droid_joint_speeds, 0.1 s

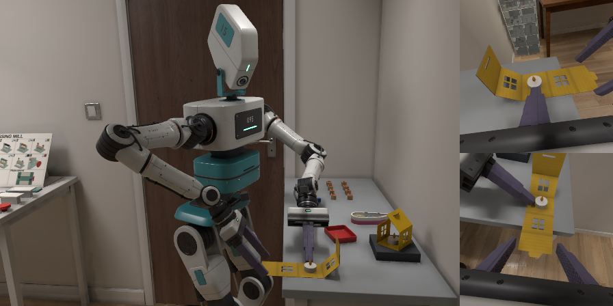R joints 37 99 -79 132 -145 22 43, 372 -335 840, 56 25 -79, 41 -91 0, 93. L joints 59 1 -88 77 -135 35 19, 479 -247 838, 31 -72 -62, -92 -40 0, 0. Torso joints 371. Base. Camera 857 -1247 1416, -53 82 -23, 84 54 -4

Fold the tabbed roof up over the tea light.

[0.01, 0.00, -0.06, 0.00, -0.13, -0.02, 0.10, 0.28, 0.00, 0.01, 0.00, 0.01, -0.01, 0.00, 0.01, 1.00, 0.000, 0.000, 0.000, 0.00]
